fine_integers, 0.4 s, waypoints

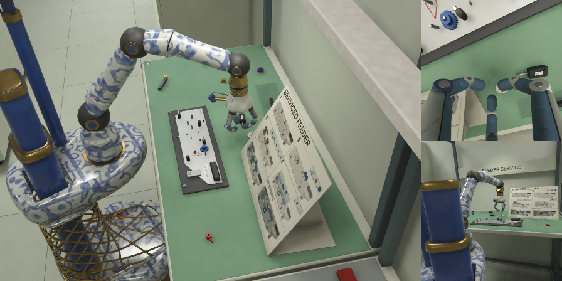R 457 -320 61, -1 0 -100, 97 26 -1, 25, tips 0 -21 132, 17 10 133, -17 10 133. Base. Camera -229 -1307 1093, 37 64 -67, 83 -55 -7
45744,-31995,6139,-19077,-24804,79,2458,0,-2062,13243,1741,1005,13282,-1744,1010,13274,0,0,0

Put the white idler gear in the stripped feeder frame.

50663,-32890,4075,-20719,-23693,73,2473,0,-2058,13244,1785,1010,13273,-1787,1017,13265,8,4,0
